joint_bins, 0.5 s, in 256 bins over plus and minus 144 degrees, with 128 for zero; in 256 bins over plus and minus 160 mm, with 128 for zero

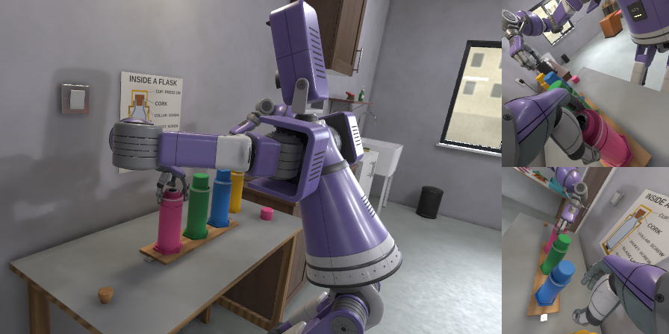R joints 91 73 -48 114 103 -75 -18, 446 -240 296, 0 0 -100, 54 84 0, 47, tips 15 16 124, 24 78 125, 6 78 125, -10 41 66. L joints 118 54 -100 102 124 -65 -67, 439 139 190, 0 0 -100, 27 96 0, 65, tips 15 -7 125, 24 -87 125, 6 -87 125, -10 -42 57. Torso joints 437. Base. Camera -244 869 571, 47 -85 -24, -85 -51 13

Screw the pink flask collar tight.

128 128 128 128 128 128 128 124 128 128 128 128 128 128 128 128 128 128 128 128 127 120 129 119 131 112 107 174 127 150 130 129 115 129 128 117 130 128 128 128 126 128 128 128
